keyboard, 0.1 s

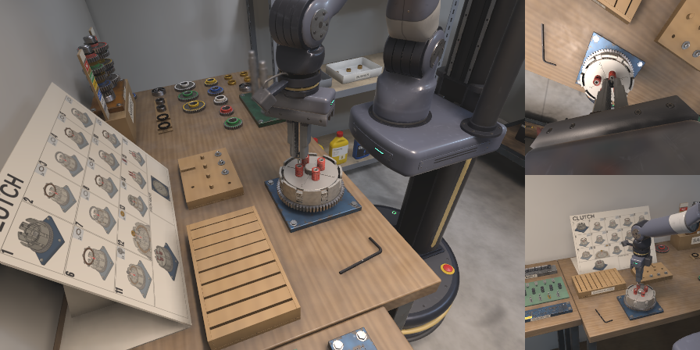R 42 334 484, -1 100 0, -89 -1 45, 9. Base. Camera 1344, -5 63 78, 100 8 0

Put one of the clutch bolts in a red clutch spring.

> d1 s1 x9
